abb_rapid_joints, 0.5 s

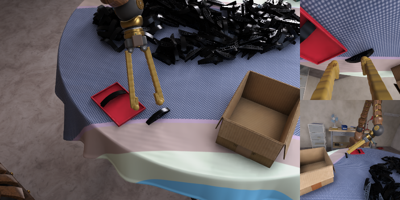R joints 20 40 102 -50 62 -42, 707 -482 54, -38 -58 -72, 83 -56 1, 61. Camera 207 -920 828, 50 42 -75, 65 -76 0
MoveAbsJ [20.2,39.5,102.0,-49.6,62.3,-42.3], vmax, fine, tool0;
g_MoveTo 61.4;

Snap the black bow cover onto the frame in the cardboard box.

MoveAbsJ [23.1,37.9,99.1,-30.4,63.0,-41.6], vmax, fine, tool0;
g_MoveTo 40.4;
